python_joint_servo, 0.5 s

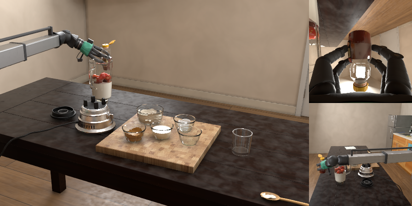R joints -96 233 256 -58 -68 -12, 139 1075 984, 75 44 -49, -50 86 2, 50, tips 19 -34 146, 18 32 146, -18 27 146, -18 -30 146. Torso joints 775. Camera 1280 -672 1500, -41 84 -35, 90 44 1
arm.servo_j([-1.670, 0.233, 0.256, -1.019, -1.194, -0.204])
arm.gripper.move(0.050)
arm.move_thumb(0.019, -0.034, 0.146)
arm.move_index(0.018, 0.032, 0.146)
arm.move_middle(-0.018, 0.027, 0.146)
arm.move_ring(-0.018, -0.030, 0.146)
torso.move(0.775)

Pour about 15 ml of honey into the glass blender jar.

arm.servo_j([-1.670, 0.202, 0.224, -1.275, -0.943, 0.101])
arm.gripper.move(0.035)
arm.move_thumb(0.018, -0.011, 0.139)
arm.move_index(0.018, -0.001, 0.135)
arm.move_middle(-0.018, -0.004, 0.133)
arm.move_ring(-0.018, 0.000, 0.135)
